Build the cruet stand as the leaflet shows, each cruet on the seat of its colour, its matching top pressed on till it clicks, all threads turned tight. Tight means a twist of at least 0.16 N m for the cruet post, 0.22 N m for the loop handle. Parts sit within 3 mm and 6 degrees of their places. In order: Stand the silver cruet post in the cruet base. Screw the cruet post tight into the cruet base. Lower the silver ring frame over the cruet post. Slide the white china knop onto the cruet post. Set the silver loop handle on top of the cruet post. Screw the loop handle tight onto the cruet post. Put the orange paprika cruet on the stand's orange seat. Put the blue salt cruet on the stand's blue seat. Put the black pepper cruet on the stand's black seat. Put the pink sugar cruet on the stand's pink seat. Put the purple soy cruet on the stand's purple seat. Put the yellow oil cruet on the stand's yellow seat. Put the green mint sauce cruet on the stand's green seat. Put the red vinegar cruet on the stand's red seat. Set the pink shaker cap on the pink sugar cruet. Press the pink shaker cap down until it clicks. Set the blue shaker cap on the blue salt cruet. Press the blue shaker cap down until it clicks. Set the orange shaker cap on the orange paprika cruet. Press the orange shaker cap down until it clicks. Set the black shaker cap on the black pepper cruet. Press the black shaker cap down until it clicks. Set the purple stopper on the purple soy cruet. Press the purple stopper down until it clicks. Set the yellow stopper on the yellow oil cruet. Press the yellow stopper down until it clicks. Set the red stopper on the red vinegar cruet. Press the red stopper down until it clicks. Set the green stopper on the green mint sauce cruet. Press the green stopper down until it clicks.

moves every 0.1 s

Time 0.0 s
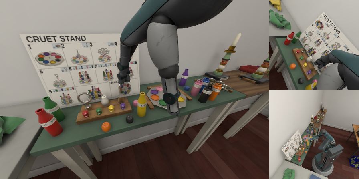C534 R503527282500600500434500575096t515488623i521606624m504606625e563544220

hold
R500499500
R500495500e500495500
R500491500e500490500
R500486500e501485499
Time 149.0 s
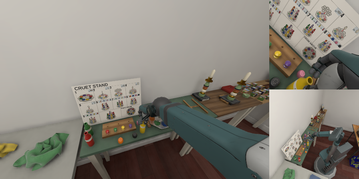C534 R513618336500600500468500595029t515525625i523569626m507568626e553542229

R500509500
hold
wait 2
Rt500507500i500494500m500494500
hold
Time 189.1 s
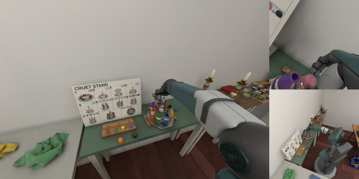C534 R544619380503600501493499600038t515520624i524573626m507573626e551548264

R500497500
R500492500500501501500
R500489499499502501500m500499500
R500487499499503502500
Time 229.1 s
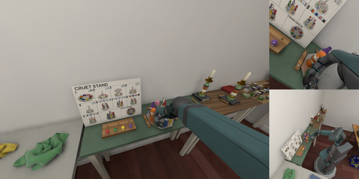C534 R537616332501599490490510599025t515526624i524567625m506566626e552543223

R544480526500512499500
R542483531500511499500
R538487537500509499500
R534491542500507499500
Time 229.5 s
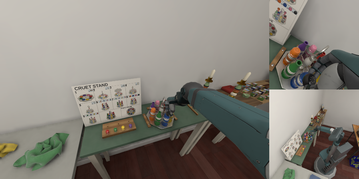C534 R554608344499599489506511599025t515526624i524567625m506566626e551542233

R528497546500505499500
R523504546501504500500
R516511541
R510516532
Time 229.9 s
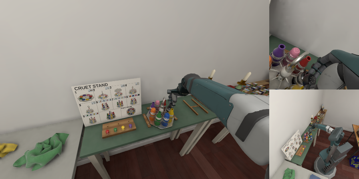C534 R563609362498599489512511599025t515526624i524567625m506566626e554544251

R506518519
R503517509
R501510503500500500500
hold
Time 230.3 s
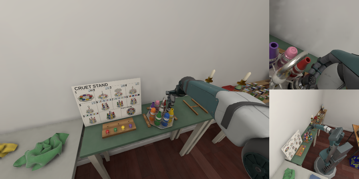C534 R564616368499599489512511599025t515526624i524567625m506566626e554546258

hold
R500500499501500500500
hold
hold
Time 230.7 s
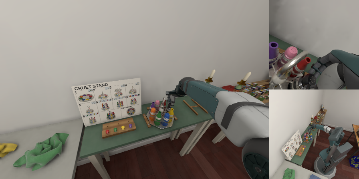C534 R564616368499599490512510599025t515526624i524567625m506566626e554546258

R501501500
R501502501
R501502501
R500502500
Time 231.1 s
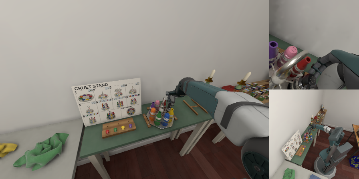C534 R565617368499599490512510599025t515526624i524567625m506566626e555546258

R500503500
R500503500
R500504500
R500504500
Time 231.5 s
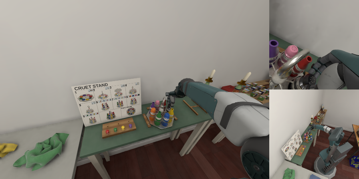C534 R565618368499599490512510599025t515526624i524567625m506566626e555546258

R500503500
hold
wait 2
Rt500509498i499496499m500495498
Rt500499500i500499500m500499500
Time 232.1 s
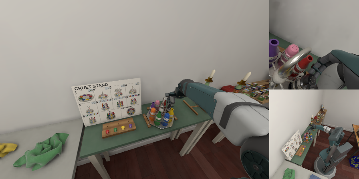C534 R565619368499599490512510599025t515526624i524567625m506566626e555546258

Rt500498500i500502500m500502500
Rt500496500i500504500m500504500
Rt500497500i500505500m500505500
Rt500497500
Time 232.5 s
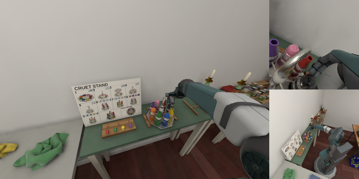C534 R565619368499599490512510599033t515522624i524570625m506570626e555546258

Rt500499500i500501500m500503500
hold
R500497500501500500500i499500500m500501499
R500492499503500500500i500501500
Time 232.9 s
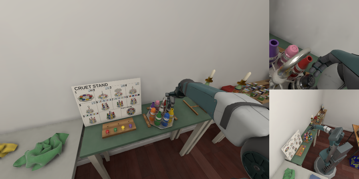C534 R564618368499600491512509599036t515521624i524572625m506573625e555546258

R499489498506500499500
R498488498507500499500
R498491498506500499500
hold
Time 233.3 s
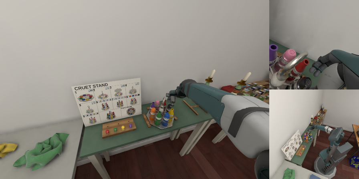C534 R564614368500600500512500599036t515521624i524573625m506573625e554545253

R500499500501500500500
hold
hold
Rt500506500i500495500m500495500
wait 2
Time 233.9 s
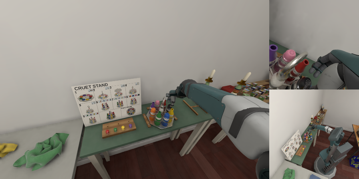C534 R564614368500600500512500599029t515525625i524569625m506569625e554544252

Rt500505500i500495500m500495500
Rt500504500i500495500m500495500
Rt500504500i500495500m500495500
Rt500504500i500495500m500495500
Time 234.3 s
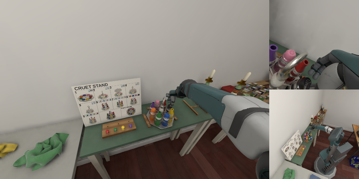C534 R564614368500600500512500599019t515530625i524564625m506564625e554544252

Rt500505500i500495500m500495500
Ri500495500m500495500
Rt500505500i500495500m500495500
Rt500505500i500495500m500495500
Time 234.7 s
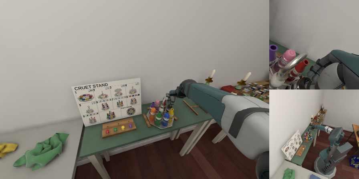C534 R564614368500600500512500599008t515535625i524558625m506558625e554544252

Rt500505500i500495500m500495500
Rt500505500i500494500m500495500
Rt500505500m500496500
R500502500t500504499i499497499m500498499
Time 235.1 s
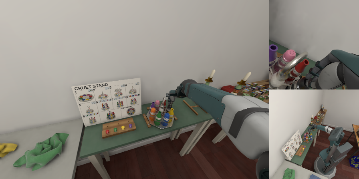C534 R564614368500600500512500599000t516541625i524552626m506552625e554544252

R500505500t500508497i499496498m500496498
R500507500
R500509500t500504499i499498500m500498500
R500512500i499498500
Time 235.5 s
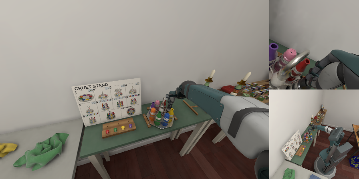C534 R564615368500600501512499599000t515543624i524551625m507550624e554545253

R500517500t500506498i499497499m499498499
R500521500
R500525500
R501527500
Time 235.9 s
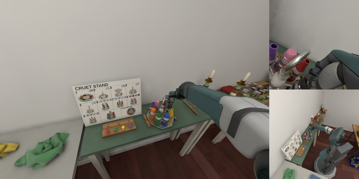C534 R564616369500600502512498599000t515543624i524551626m506550624e554545254

hold
hold
R501518500
R501509500
R501501500
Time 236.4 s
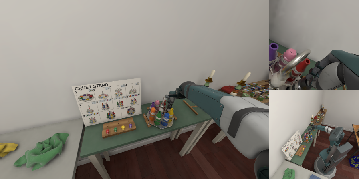C534 R564615368500600501512499599000t515543624i524551625m506550624e554545253

R501493500
R500492500
hold
hold
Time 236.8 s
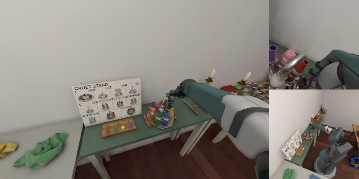C534 R564613368500600500512500599000t515543624i524551625m506551624e554545252

hold
R500490499t501504499i499499500m500499500
R498479499t500495500i501506500m501507501
R494468499500499500500t500485501i501514501m501516501
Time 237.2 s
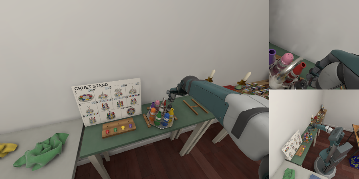C534 R563607368500600500512500599000t515541624i524553625m506554625e554544252

R488464498500497500500t500482500i500513499m500517500
R480465495500495500500i499513500
R472470492500494500500m500506500
R464480490500493500500t500497500i500505500
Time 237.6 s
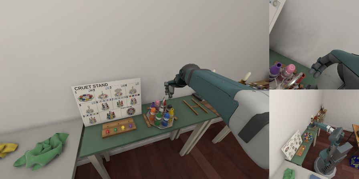C534 R556595366500600500506500600028t515525624i524567625m506569625e552544248

R457490488500491500500
R452500485500490500500
R450508484500489500500
R450514483500489500500
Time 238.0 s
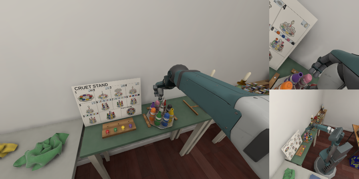C534 R534594359501600501489499599030t515524624i524569625m506569625e551543243

R451519482499489501500
R453523481499490501500
R455526481500490501500
R457529481500490500500
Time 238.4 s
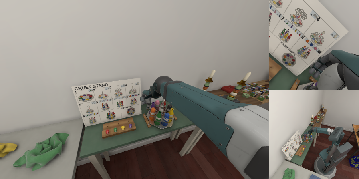C534 R516604351500600500474500596030t515524624i524569625m506569625e550542240

R458531481500490500500
R459533481500490500500
R461534481500491501500
R466535483500492501500
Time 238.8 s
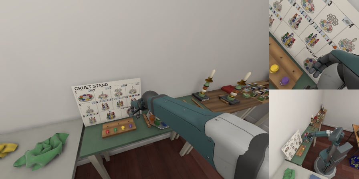C534 R500619344500600500460500592030t515524624i524569625m506570625e549543240

R472534485500493500500
R481528489500495500500
R489521494
R494512497
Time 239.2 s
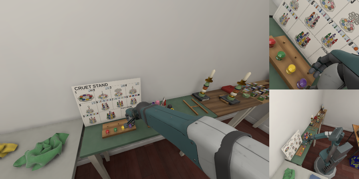C534 R493630340500600500455500589030t515524624i524569625m506569625e546543243

hold
R499499499500500500500
R500499500
hold
hold
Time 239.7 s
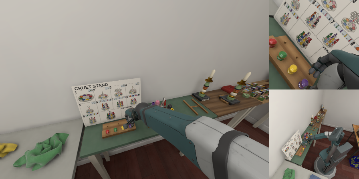C534 R493630340500600500455500589030t515524624i524569625m506569625e546543243

R500508500
R500516500
R500519500
R501516500
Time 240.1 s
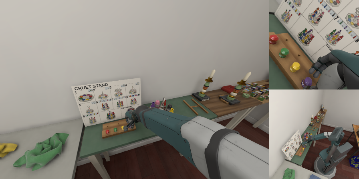C534 R493635340500600500455500589030t515524624i524569625m506569625e545543246

R501510500
hold
R500500500
hold
Rt500505500i500496500m500495500
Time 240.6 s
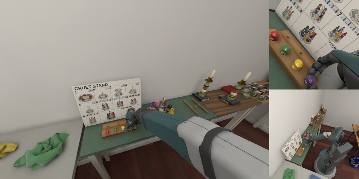C534 R493638340500600500455500589030t515524624i524569625m506569625e544544247

hold
Rt500505500i500496500m500495500
Rt500504500i500495500m500495500
Rt500504500m500495500
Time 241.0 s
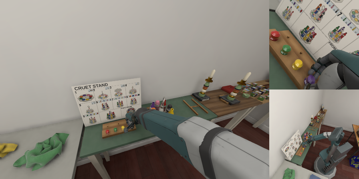C534 R493638340500600500455500589019t515530624i524564625m507563625e544544247

Ri500495500m500495500
Rt500499500i500495500m500500499
Rt500503499i500499500m500498499
Rt501511497i499497499m500495498
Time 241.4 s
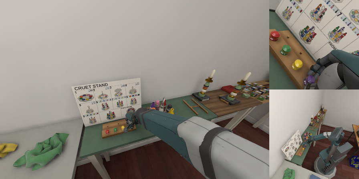C534 R493638340500600500455500589017t515530624i524561626m507562625e545544247

Rt501514496i499496498m499494498
R500499500t501512497
R500492500i499494498m500493498
R501484501
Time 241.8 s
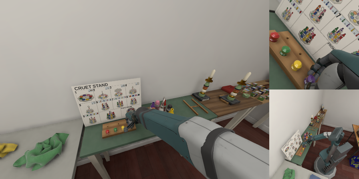C534 R493636340500600500455500589015t515532624i524561625m506561625e545543246

R504477503500501500500
R508474506500502500500
R516470512500505500500
R523468518500507500500
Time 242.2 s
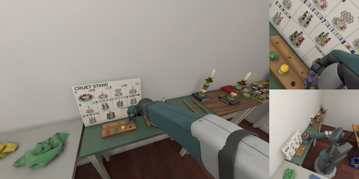C534 R498624344500600500460500591015t515531624i524561625m507561626e547543243

R528468523500508500500
R531469525500508500500
R533470525500508500500t501513496
R534472526500508500500m499493497
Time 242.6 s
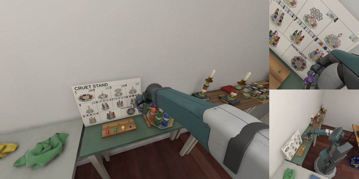C534 R510611354500600500471500596015t515532624i524561625m507561626e548543244

R536474527500509500500t501515496i498493498
R537477527500509500500t501516495i498492498m499491496
R538484526500508500500
R537490525500508499500i499492497
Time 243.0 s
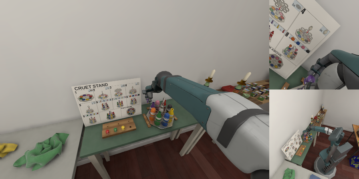C534 R525602365500600500484500599014t515532624i524561626m506561625e548544250

R532499521500507500500t501514495i499493497m500492496
R525507516501505500500t501516495i499492497
R516512510501503500500t501514496i499494498m500493497
R509514505t501511497i499495499m500494498
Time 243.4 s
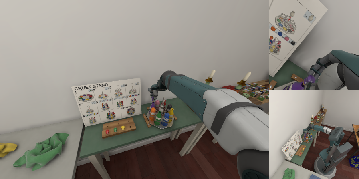C534 R534605371500600500490500600014t515532624i524561625m507561625e549545255

R504509502
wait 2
R500500499500500500500
R500500500
hold
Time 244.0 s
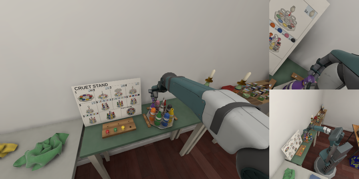C534 R534607372500600500490500600015t516531624i524561626m507561626e549545255

R501501501
R501502501
R500503500
R500503500
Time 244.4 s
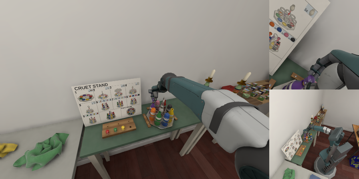C534 R534608372500600500490500600015t516531624i524561626m507561626e549545256

R500504500
R500506500
R500508500
hold
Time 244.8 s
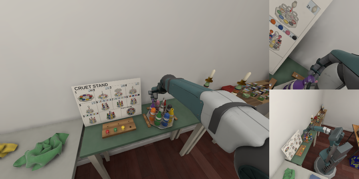C534 R534610372500600500490500600015t516531624i524561626m507561626e549545256

R500502500
hold
hold
Rt500508498i499496499m499495498
Rt500503499i500499499m500498499
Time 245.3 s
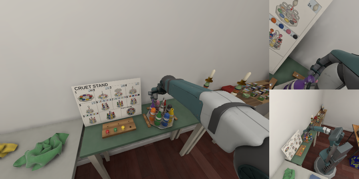C534 R534611372500600500490500600015t515531624i524561626m506561626e549545256

Rt500499500i500501500m500501500
Rt500497500i500503500m500503500
Rt500495500i500505500m500505500
Rt500494500i500506500m500507500
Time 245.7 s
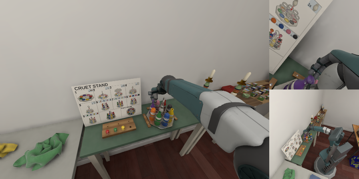C534 R534611372500600500490500600023t515527624i524565625m507565626e549545256

Rt500497500m500505500
Ri500502500m500502500
R500499500t500501500
R500495500
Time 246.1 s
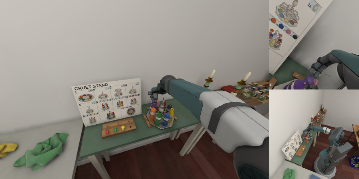C534 R534611372500600500490500600028t515525624i524568625m507568626e549545256

R500490499
R499488499
R499489499
R499493500
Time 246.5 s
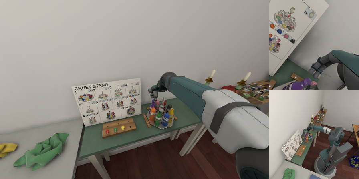C534 R534606372500600500490500600027t515526624i524568625m507568626e549545255

hold
hold
hold
Rt500505500i500495500m500494500
hold
